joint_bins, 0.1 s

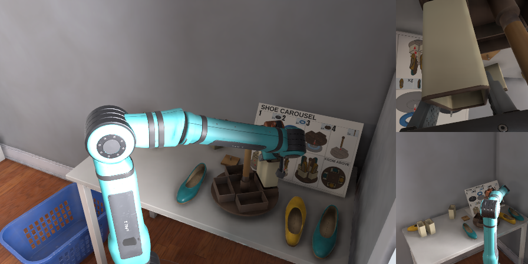R joints 63 -7 115 44 72 -98, 435 -398 182, 63 24 -74, -36 93 0, 54. Camera -599 -334 925, 83 17 -53, 20 -98 0

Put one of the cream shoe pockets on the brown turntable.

128 128 129 128 127 127 97
